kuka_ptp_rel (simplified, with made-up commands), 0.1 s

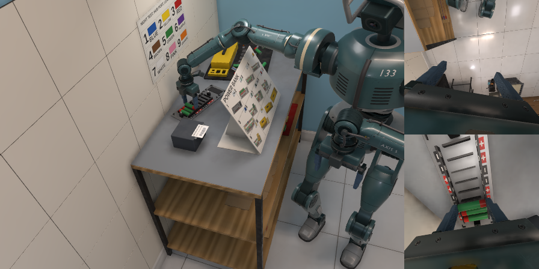R joints 41 95 -76 59 113 -63 -41, 241 -734 42, 1 0 -100, 1 100 0, 64. L joints 87 26 -75 106 91 -104 79, 411 67 223, 0 0 -100, 0 100 0, 110. Torso joints 414. Base. Camera 1099 274 1044, -49 -55 -68, -66 74 -13

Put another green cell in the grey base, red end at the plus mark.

R: PTP_REL {A1 -0.09, A2 -0.17, A3 -0.13, A4 -0.16, A5 0.12, A6 0.19, A7 -0.08}
R: GRIP(58.0)
